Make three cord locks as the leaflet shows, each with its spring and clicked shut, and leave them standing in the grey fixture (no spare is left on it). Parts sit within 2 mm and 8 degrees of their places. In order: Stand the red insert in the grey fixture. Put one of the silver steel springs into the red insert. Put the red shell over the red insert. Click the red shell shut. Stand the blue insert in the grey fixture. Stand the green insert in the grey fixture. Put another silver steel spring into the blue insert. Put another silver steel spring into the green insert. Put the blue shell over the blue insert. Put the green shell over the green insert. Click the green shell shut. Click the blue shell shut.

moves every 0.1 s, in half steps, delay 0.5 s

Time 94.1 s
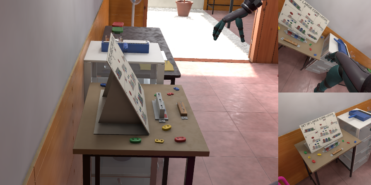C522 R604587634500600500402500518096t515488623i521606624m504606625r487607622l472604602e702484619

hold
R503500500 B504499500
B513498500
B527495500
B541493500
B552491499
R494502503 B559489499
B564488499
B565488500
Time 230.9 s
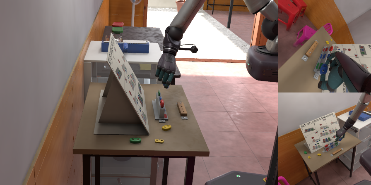C522 R534631594470595499498498400020t517522607i517570608m506544566r490542559l479541554e587503624

R490496473500498551500t499502499i500496499m500501500l501500500
R489498480502498552500m500500502r500499501l501499501
R487502484502498552500
R489504489503498551500t500502499i501496499r500499501l500500501
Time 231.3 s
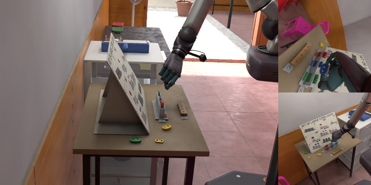C522 R532628582447585498499497400020t517522607i517570608m506544565r490542558l478541553e588502626

R491506492502498547500
R494506494502498541500
R497508497500500531500
R499508499500500523500r500500501
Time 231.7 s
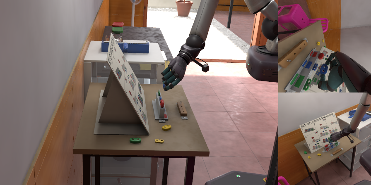C522 R530626577426567497501497400021t517522607i517570608m506545565r490542558l479541553e584506620

R499508499500500514500m500500501
R499506499500500508500
R500504500500500506500
hold
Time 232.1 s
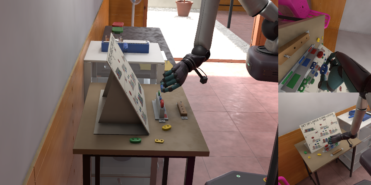C522 R527627576412547497503499400021t517522607i517570608m506544566r490542558l478541553e576514617

hold
hold
R503504500499500499500
R503508500
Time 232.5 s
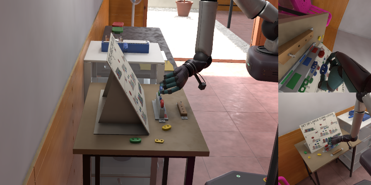C522 R527628575408539497503499400021t517522607i517570608m506544567r490542559l478541553e573517617

R503514500
R501516501
R503516503
R503514503
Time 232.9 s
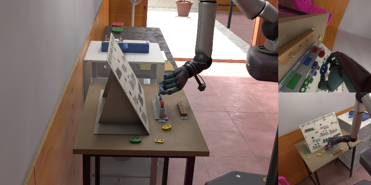C522 R527628575408539497503499400021t517522607i517570608m506544567r490542559l478541553e573518617

R501512501
R501508501
R501506501
hold
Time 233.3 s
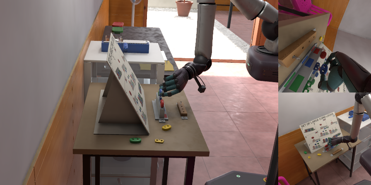C522 R527631575408539497503499400021t517522607i517570608m506544567r490542559l478541553e571521617

hold
hold
R503500500t500501499i500497499
Ri500499500
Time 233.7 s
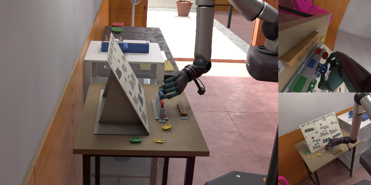C522 R527633575408539497503499400021t517522607i517570608m506544567r490542559l478541553e570522617

Rt500499500i500501500
R501498501t499496500i500503500
hold
hold
Rt500501500m500499503r500500502l500499502
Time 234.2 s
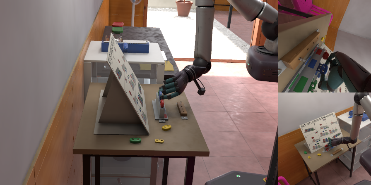C522 R527633575408539497503499400021t517522607i517570608m506544567r490542559l478541553e570523617

R503496503m500499505r500498503l501498503
R503492503m500500505r500498504l501498503
R503484503m500500504l501499503
R501480501r500500502l500500502
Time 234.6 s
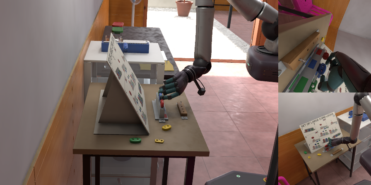C522 R527633575408539497503499400026t516518607i517573608m506544567r490542559l478541553e570523617

R503478500r500500502
R503480500m500500501l500500501e513480507
R501484501r500500502l500500501
Rl500500501
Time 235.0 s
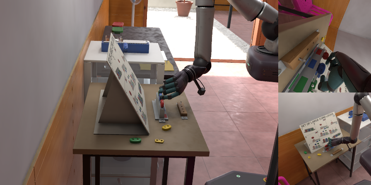C522 R527632575408539497503499400024t516519607i517574608m506544572r490540563l479539557e571522617

hold
R503498500
hold
hold
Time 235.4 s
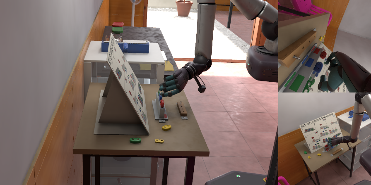C522 R527629575408539497503499400024t516520607i517574608m506543574r490540565l479539559e573519617

hold
R501486484501502493500t500497500i499504499
R501474462503508489500t500496500
R501470428504514479500
R501480402506522472500
R500490378506528466500i500501500
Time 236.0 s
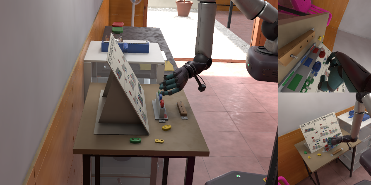C522 R527629575408539497503499400024t516520607i517574608m506543574r490540566l479539559e573519618

R498500366504532465500
R497506359501536465500
R494512359499538467500
R493516363499542470500e538514368
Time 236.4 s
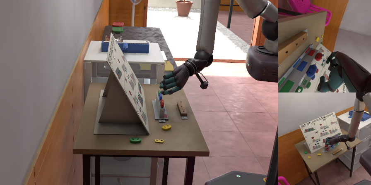C522 R526626567412548504496501400030t516516607i516578607m506543574r490540566l479539559e578512610

R488518370497542475500
R486520381496544479500
R481520394493544482500
R479520405491546486500
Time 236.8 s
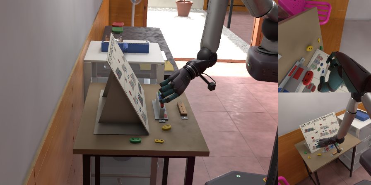C522 R526627545425563520478505403030t516516607i516578607m506543574r490540566l479539559e584509591

R476518417490546487500
R473520431490548490500
R473520445489548492500
R473520459489550492500
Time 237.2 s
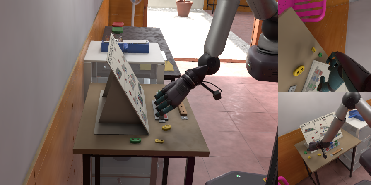C522 R524631526441573535456508410030t516516607i516578607m506543574r490540566l479539559e591514571

R473518468487548493500
R472518477487548493500
R472516483486548494500
R472514492484548496500
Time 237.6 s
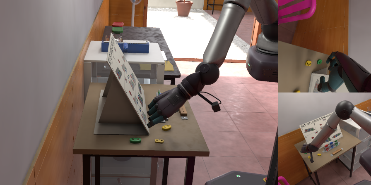C522 R519635513456578545435507424030t516516607i516578607m506543574r490540566l479539559e592523560

R472514497482548496500
R472514503480548497500
R473514507480548497500
R473512510480546500500
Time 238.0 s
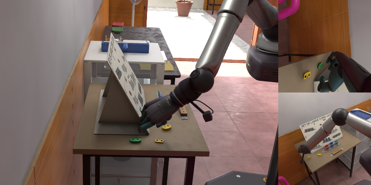C522 R515638509473583549417506444030t516516607i516578607m506543574r490540566l479539559e587533557

R475512514480546500500
R476512516482542501500
R480512517482536501500
R484510513486528503500
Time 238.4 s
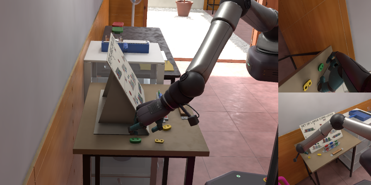C522 R511641508488588545405503468030t516516607i516578607m506543574r490540566l479539559e584542556

R490510513490520501500
R494508508493512501500
R497506506
hold
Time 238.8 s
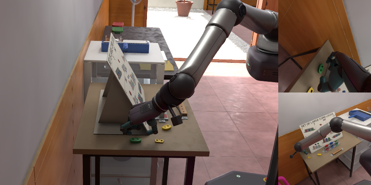C522 R507644510498593537400501492030t516516607i516578607m506543574r490540566l479539559e581548557

hold
hold
R501508501
R501518501
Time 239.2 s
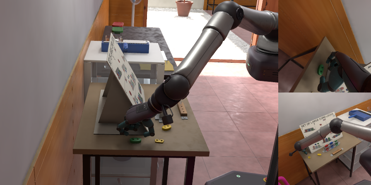C522 R506645511500595533400500501030t516516607i516578607m506543574r490540566l479539559e580550557

R501526501
R503526500
R503520500
R501514501
hold
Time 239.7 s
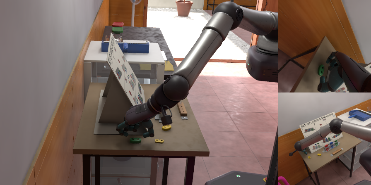C522 R505647511500595532400500501030t516516607i516578607m506543574r490540566l479539559e580551557

R503502503
hold
Rt500505500i500495501
hold
